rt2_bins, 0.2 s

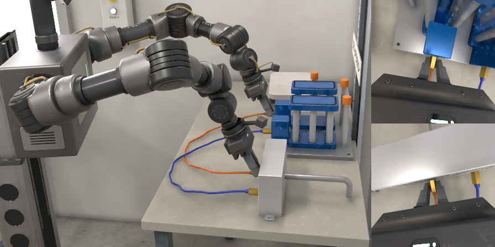R 628 -188 61, 43 -9 -90, -20 -98 1, 17. L 720 234 62, 42 -9 -90, -22 -98 0, 17. Base. Camera 493 -1485 771, -4 92 -40, 100 2 -6

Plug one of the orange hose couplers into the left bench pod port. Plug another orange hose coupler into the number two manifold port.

0 122 129 128 128 128 128 255 122 129 129 128 128 128 255 128 128 128
